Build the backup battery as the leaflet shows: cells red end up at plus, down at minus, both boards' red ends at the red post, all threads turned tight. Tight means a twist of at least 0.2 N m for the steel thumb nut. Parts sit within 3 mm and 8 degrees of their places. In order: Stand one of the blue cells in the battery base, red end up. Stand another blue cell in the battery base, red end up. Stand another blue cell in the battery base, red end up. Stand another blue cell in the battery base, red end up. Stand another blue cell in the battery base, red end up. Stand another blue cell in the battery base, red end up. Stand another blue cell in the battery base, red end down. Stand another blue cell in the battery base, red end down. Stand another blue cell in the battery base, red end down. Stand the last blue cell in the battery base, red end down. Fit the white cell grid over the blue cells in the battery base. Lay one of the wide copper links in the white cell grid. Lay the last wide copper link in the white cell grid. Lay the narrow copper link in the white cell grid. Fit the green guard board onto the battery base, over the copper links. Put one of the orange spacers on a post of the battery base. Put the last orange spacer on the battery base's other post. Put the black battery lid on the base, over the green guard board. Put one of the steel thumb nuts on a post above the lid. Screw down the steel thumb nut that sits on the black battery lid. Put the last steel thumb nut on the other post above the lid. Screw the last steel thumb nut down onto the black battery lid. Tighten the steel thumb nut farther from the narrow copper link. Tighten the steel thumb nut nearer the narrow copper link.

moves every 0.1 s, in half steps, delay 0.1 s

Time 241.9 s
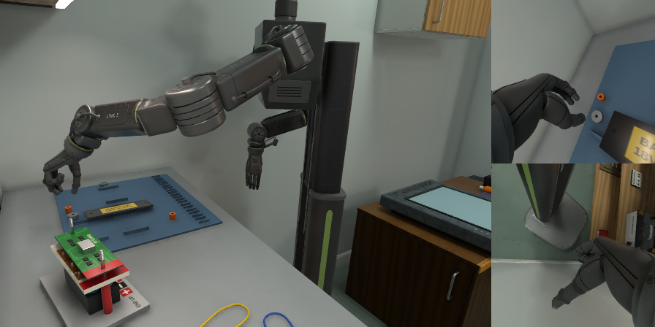C518 R515626573501580560495560420081t513490603i518589604m503590605r489590602l476588586e579548580 L391590439501600500600499500025t513479604i520442605m505442605r492466555l482468549e477530406

L480540533
hold
hold
hold
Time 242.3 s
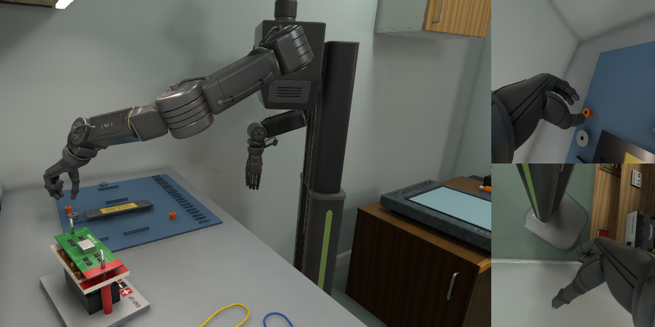C518 R515626573501580560495560420081t513490603i518589604m503590605r489590602l476588586e579548580 L384598449500600500599500489025t513479604i520442605m505442605r492466555l482468549e472533413

hold
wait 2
L503498500
L504498498
hold
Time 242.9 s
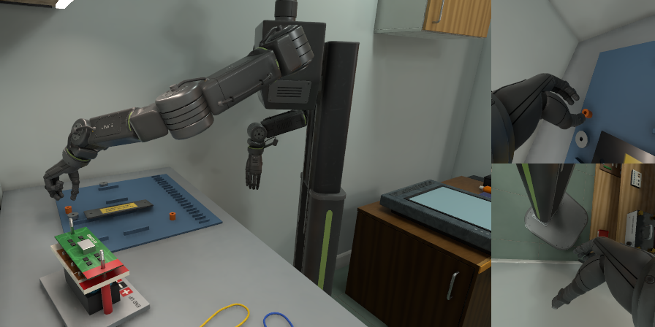C518 R515626573501580560495560420081t513490603i518589604m503590605r489590602l476588586e579548580 L384598449499600500599501489025t513479604i520442605m505442605r492466555l482468549e472533414

hold
hold
L503516500t499501500
L504532501
